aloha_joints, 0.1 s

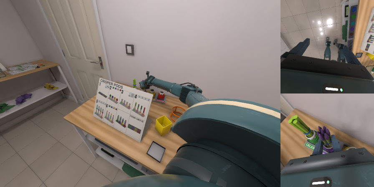R joints 55 56 -59 56 -133 35 34, 649 -579 111, 70 -31 -65, -40 -92 1, 27. L joints 129 42 -111 89 118 -97 43, 473 236 385, 0 0 -100, 0 -100 0, 110. Torso joints 426. Base. Head -41 36. Camera 96 -58 570, 61 -53 -59, -66 -75 0
[2.245, 0.740, -1.935, 1.548, 2.051, -1.698, 0.747, 1.00, 0.960, 0.972, -1.025, 0.971, -2.317, 0.619, 0.601, 0.24, 0.426, 0.000, 0.000, 0.000, -0.716, 0.625]

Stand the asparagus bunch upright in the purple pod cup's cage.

[2.245, 0.740, -1.935, 1.548, 2.051, -1.697, 0.747, 1.00, 0.953, 0.963, -1.025, 0.961, -2.324, 0.608, 0.605, 0.19, 0.426, 0.000, 0.000, 0.000, -0.718, 0.625]
